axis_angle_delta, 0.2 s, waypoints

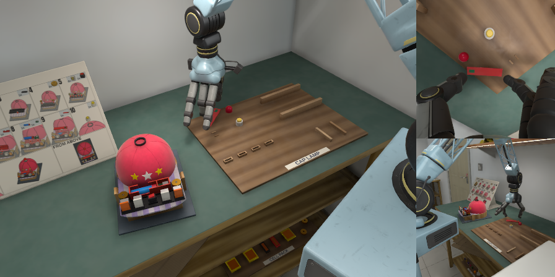R 705 -124 67, -1 -1 -100, -39 92 -1, 80, tips 0 -53 176, 30 122 159, 0 50 178, -30 124 157. Camera 77 481 656, 56 -52 -64, -71 -70 -6

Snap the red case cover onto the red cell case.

position: 0.0 0.0 -0.1; rotation: -0.41 -0.83 -0.38 0.4; gripper: 8.0; thumb: 0.0 0.0 0.1; index: 0.0 0.4 -0.4; middle: 0.0 0.0 0.0; ring: 0.0 0.0 0.0
